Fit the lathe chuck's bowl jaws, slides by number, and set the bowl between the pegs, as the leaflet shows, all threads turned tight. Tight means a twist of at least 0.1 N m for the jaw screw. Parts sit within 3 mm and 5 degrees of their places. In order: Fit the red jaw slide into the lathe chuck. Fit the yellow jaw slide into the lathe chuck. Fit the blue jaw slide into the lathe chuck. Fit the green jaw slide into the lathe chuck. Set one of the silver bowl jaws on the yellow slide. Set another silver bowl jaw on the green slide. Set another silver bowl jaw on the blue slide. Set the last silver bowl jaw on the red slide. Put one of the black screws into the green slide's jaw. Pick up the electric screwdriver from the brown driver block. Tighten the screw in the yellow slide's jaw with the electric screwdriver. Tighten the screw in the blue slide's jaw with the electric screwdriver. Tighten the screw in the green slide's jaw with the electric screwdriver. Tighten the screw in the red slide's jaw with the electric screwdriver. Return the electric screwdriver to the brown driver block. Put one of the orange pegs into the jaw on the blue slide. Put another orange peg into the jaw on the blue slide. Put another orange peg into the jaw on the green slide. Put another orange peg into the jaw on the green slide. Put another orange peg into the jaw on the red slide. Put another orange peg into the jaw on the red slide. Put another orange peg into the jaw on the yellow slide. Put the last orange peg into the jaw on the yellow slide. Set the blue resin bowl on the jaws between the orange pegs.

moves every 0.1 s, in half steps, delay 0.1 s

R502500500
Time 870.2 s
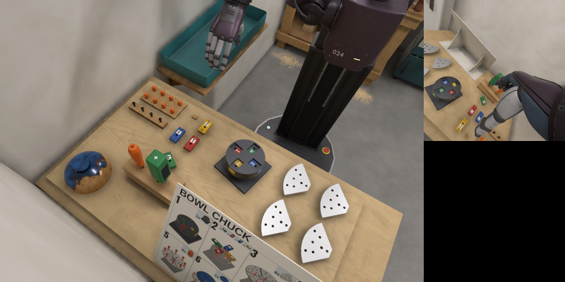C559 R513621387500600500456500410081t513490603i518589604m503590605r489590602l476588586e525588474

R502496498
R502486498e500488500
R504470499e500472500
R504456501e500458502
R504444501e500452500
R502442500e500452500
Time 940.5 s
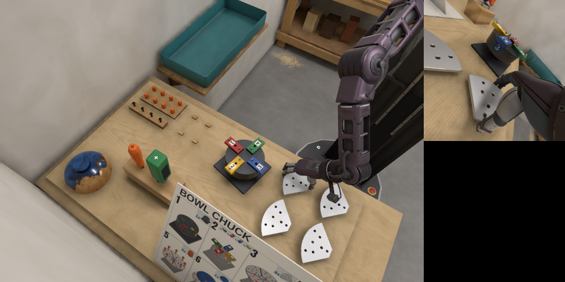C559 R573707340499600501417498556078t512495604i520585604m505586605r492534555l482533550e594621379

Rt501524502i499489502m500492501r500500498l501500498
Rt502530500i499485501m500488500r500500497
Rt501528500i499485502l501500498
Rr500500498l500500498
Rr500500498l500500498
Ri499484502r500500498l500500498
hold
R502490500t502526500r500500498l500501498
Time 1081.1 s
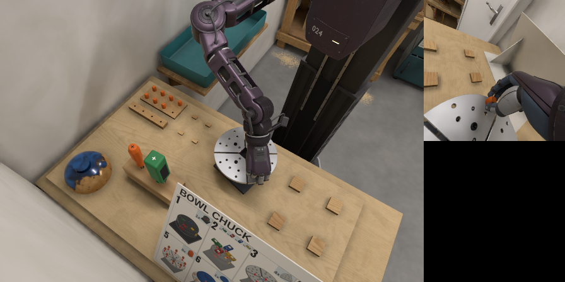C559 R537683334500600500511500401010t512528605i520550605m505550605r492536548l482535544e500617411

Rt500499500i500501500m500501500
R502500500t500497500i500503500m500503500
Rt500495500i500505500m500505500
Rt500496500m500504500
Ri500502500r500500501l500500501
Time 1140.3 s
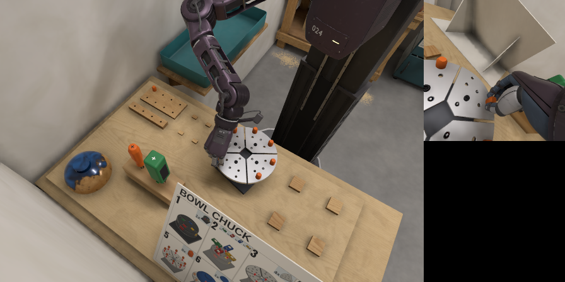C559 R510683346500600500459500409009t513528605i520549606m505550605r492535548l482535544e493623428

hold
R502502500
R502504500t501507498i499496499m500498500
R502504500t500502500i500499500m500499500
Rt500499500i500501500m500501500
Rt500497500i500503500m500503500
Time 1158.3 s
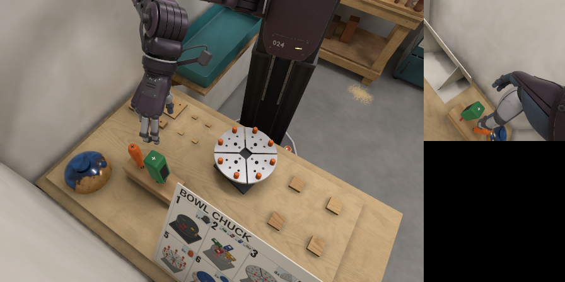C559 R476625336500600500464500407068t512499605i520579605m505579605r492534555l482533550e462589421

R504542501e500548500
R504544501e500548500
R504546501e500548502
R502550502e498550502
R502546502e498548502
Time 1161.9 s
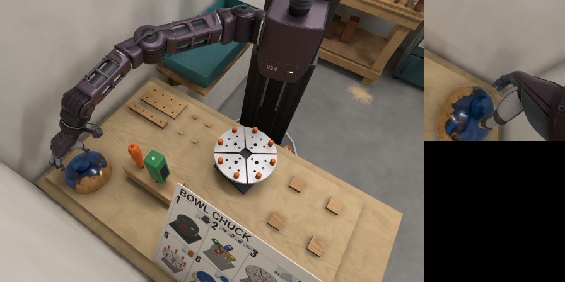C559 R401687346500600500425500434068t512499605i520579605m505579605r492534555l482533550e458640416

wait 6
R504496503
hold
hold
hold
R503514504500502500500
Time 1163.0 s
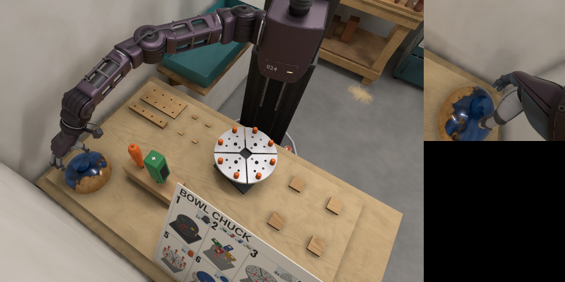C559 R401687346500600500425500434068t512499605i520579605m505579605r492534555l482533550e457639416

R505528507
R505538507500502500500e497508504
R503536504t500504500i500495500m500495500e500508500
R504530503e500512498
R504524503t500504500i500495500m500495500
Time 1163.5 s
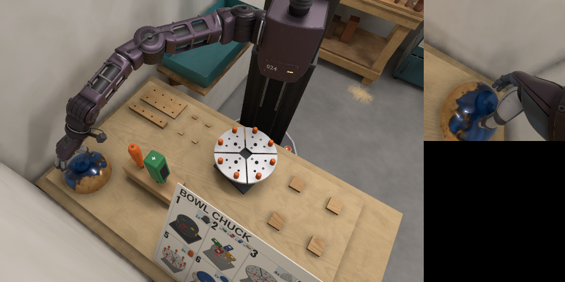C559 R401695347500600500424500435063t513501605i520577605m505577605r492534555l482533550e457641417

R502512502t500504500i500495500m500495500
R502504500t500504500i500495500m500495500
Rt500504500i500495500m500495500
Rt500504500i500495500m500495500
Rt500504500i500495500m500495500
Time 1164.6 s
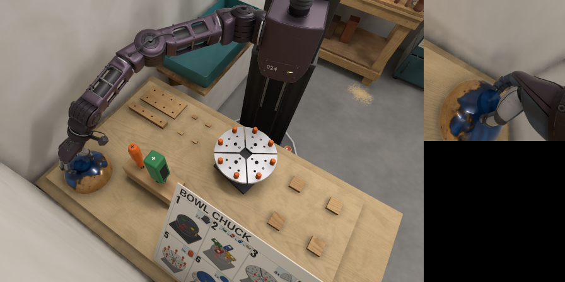C559 R401697346500600500424500435048t513506605i520567605m505565605r492534555l482533550e457643417

Rt501517499i499492499m500493499l501500498
Rt501517498i499491499m500492499r500500498l501501498
R504488503r500500498l501501498
R504472503r500500498
R504444501r500500498l500500498
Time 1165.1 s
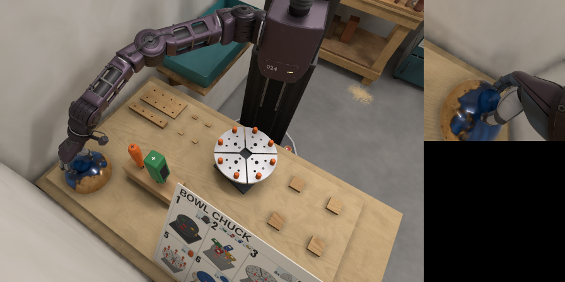C559 R401697346500600500424500435044t513509605i520565605m505565605r492534552l482534547e457643417

R506412501
R512388500r500500498l500500498
R518378498
R527374495
R535376494m500493498r500501499l500501499e514440498
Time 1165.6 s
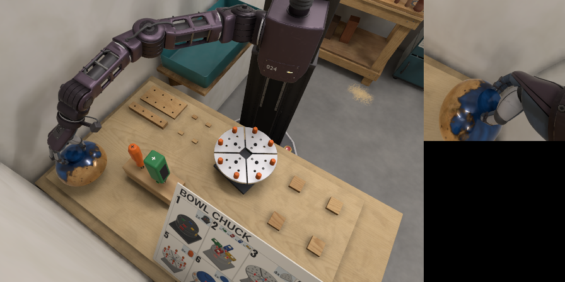C559 R403677346500600500424500435044t513509605i520565605m505565605r492534549l482534544e457634418

R545378492e518440498
R556382491e521440497
R566392490e520446499
R576400488r500501499e520448501
R588410487e520452503
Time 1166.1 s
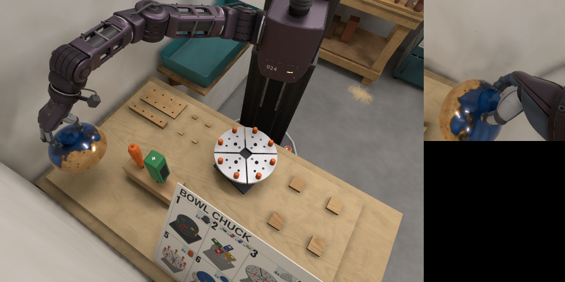C559 R412651344500600500424500435044t513509605i520565605m505565605r492535548l482535543e461620418

R599420487e521452507
R608434490e525448511
R616446491e528442514
R622460494e530444514
R626472496e531446512
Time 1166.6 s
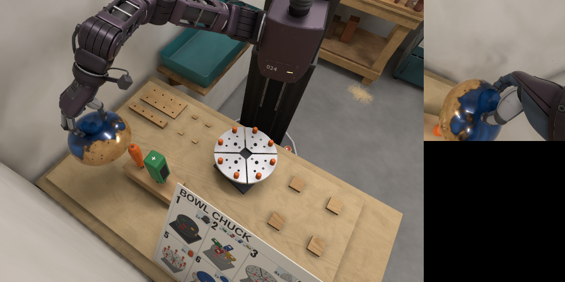C559 R436631340500600500424500435044t513509605i520565605m505565605r492535547l482535543e467607420

R625484498e533452512
R625496502e529460508
R626504506e533460506
R626512510e538458505
R625520514e540462501
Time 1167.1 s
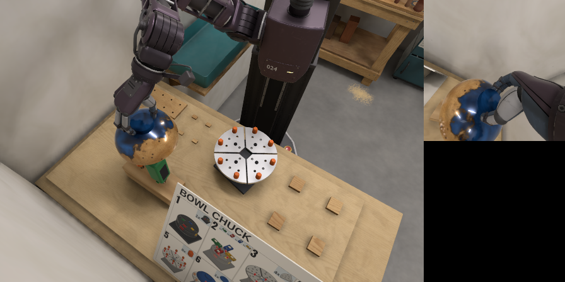C559 R466629340500600500424500435044t513509605i520565605m505565605r492535547l482535543e475596422

R623528516e537470497
R620534520e534476490
R618540522t502516498r499501499e536478487
R616546525e539480483
R611552527e543484479
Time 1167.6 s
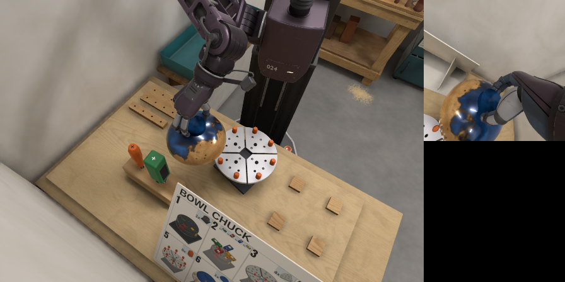C559 R495636343500600500424500435044t513509605i520565605m505565605r492536547l482535543e484588421

R607558528e546486474
R603564530e549488468
R595572529e549494462
R585580529e552500458
R564574522
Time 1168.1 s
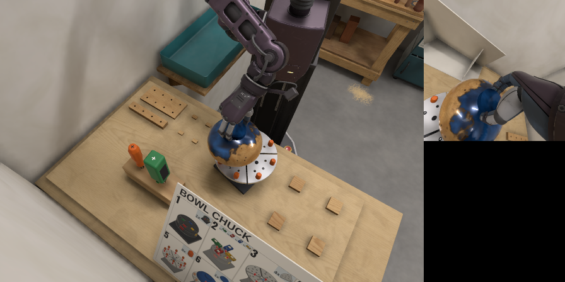C559 R520651350500600500424499435044t514509605i520565605m505565605r491536547l482535543e496584414

R538558515
R519540507
R508520503
R504508501
hold
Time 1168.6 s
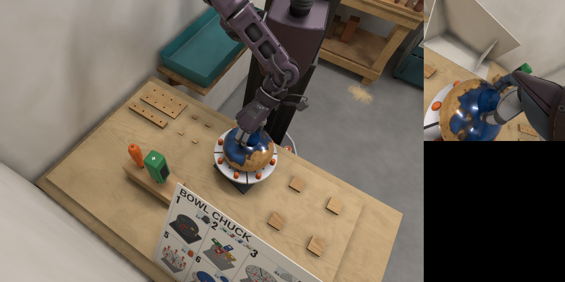C559 R529664353500600500424500435044t514509605i520565605m505565605r491536547l482535543e502586407

hold
hold
R502498502t500516498
hold
hold
R502498500
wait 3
R502500500
hold
hold
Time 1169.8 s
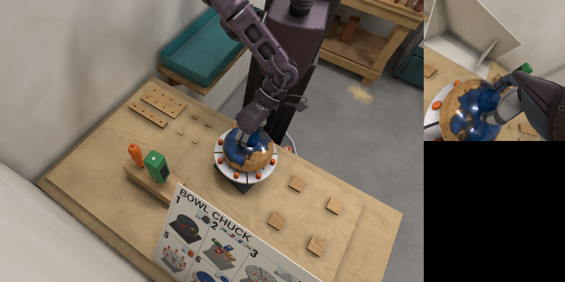C559 R529665353500600500424500435044t513509605i520565605m505565605r491536547l482535543e502586407

hold
R502502500
R500506502
R500510502
R500510502
R502510502
R502512502
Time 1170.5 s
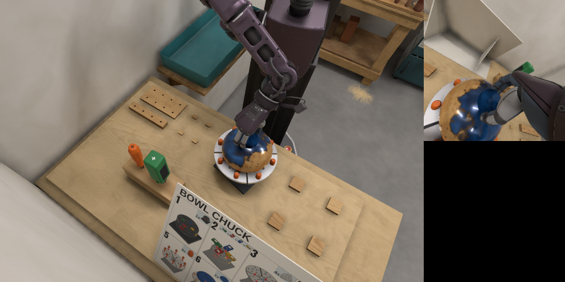C559 R529666353500600500424500435044t513509605i520565605m505565605r491536547l482535543e502587406

R502512500
R502512500
R502512500
R502512502
R504510503
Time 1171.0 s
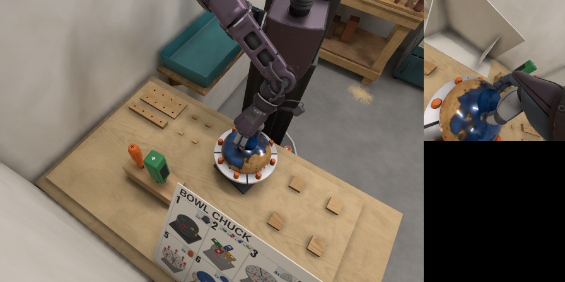C559 R528670353500600500424500435044t513509605i520565605m505565605r491536547l482535543e502588404

R504510501
R504510501
R502508500
hold
hold
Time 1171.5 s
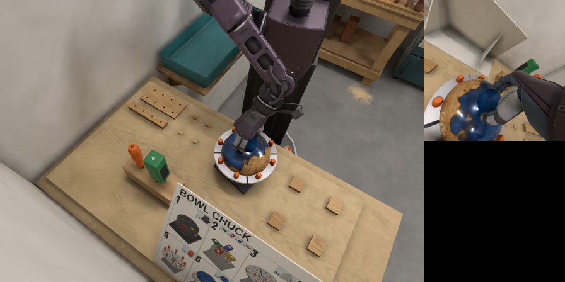C559 R529672353500600500424500435044t513509605i520565605m505565605r491536547l482535543e502589403

Rt499516498
hold
hold
R502502500t500510499i499495499m500496499
Rt500502500i500499500m500499500
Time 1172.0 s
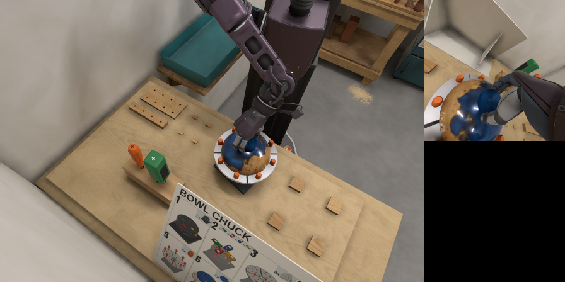C559 R528672353500600500424500435044t512508605i520565605m505565605r491536547l482535543e502589403

Rt501498500i500502500m500502500
R502502500t501497500i500504500m500504500
Rt500496500i500504500m500505500
Rt500497500i500503500
Rt500501500
Rt500501500
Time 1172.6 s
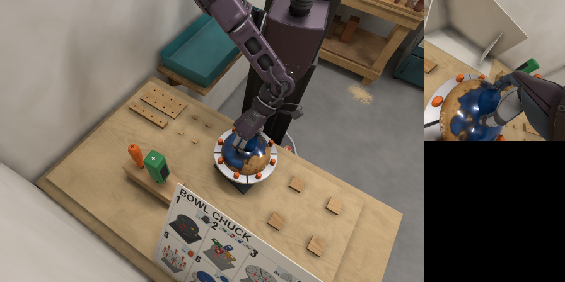C559 R528673353500600500424500435053t513504604i520570605m505570605r491536547l482535543e502590402

hold
Rm500501501
R502494500
R502480500
R504464503t500501500i500502500m500502500r500500501l500500501e501482522
R508448513m500501500r500499503l500498502
R512436528t500492500i500511500m500510500r501497504l501497503
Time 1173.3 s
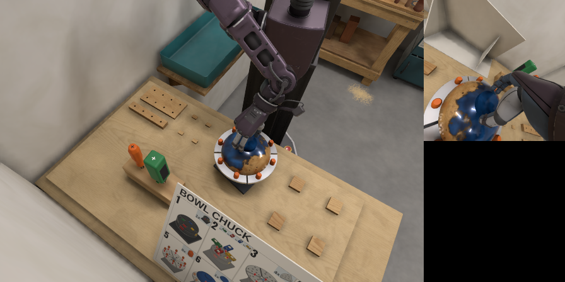C559 R529668353500600500424500435054t513505604i520571605m505572605r491536547l482535543e502588404

R520426545t500484499i500518499m500518500r500498505l500499503
R525422558r500500503l500500502e510456566
R530424566r500500502l500500502e524448580
R531430571r500500502e524454582
R531442569l501500501
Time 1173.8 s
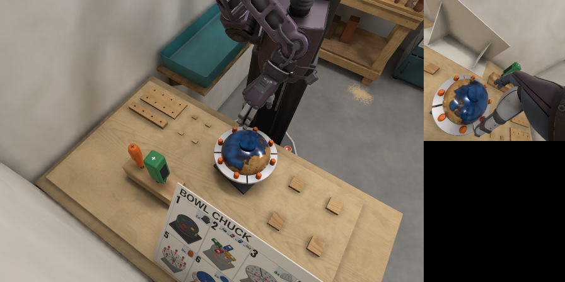C559 R533651365500600499424500435081t513489603i520589604m505589606r492534553l482533547e504579419

R525460558r500500502l501500501
R517486539r500500502l500500501
R511504522l500500502
hold
hold
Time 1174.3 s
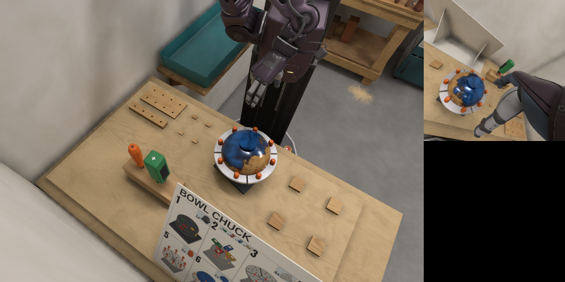C559 R538645376500600500424500435081t513489603i520589604m505590605r492534555l482533550e506574429

R502500500
hold
hold
hold
hold
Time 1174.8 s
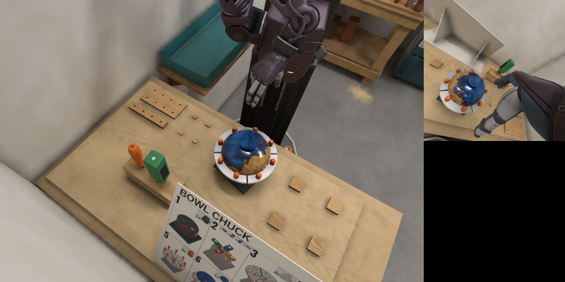C559 R538645376500600500424500435081t513489603i520589604m505590605r492534556l482533550e506574429

hold
hold
hold
hold
hold
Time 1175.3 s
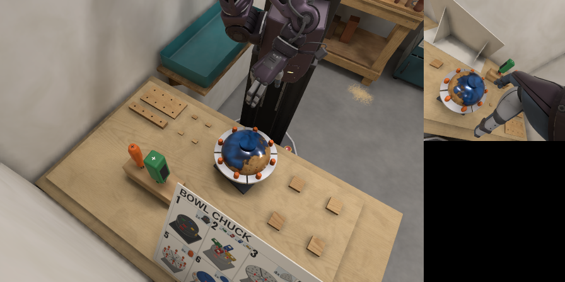C559 R538645376500600500424500435081t513489603i520589604m505590605r492534556l482533550e506574429

done
